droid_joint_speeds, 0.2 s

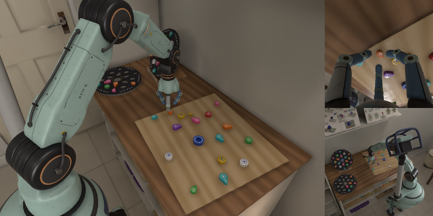R joints -23 34 94 -4 44 91, 474 213 62, 0 2 -100, 41 -91 -1, 39, tips 0 -28 147, 24 14 146, -24 14 147. Torso joints 258. Base. Camera 67 -451 721, 37 66 -66, 85 -52 -5

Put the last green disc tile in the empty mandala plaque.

[0.54, 0.07, -0.20, 0.10, 0.12, -0.54, 0.72, 0.000, 0.000, 0.000, 0.000, 0.000, 0.000, 0.000, 0.000, 0.000, 0.000, 0.000, 0.000, 0.00]
